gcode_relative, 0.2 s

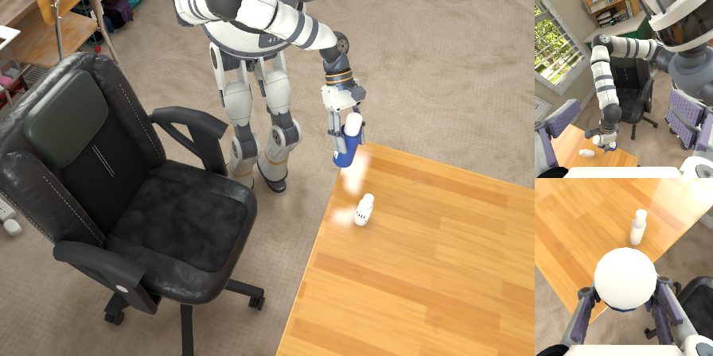R 512 7 845, 59 1 -81, 3 -100 1, 50. L 307 117 1187, -15 -87 -46, -87 33 -35, 120. Camera 1081 -514 1687, -52 27 -81, 42 91 4

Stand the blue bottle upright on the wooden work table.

T1 G91 G1 X21.7 Y36.5 Z3.7 A0.2 B0.1 C7.0 S40.4
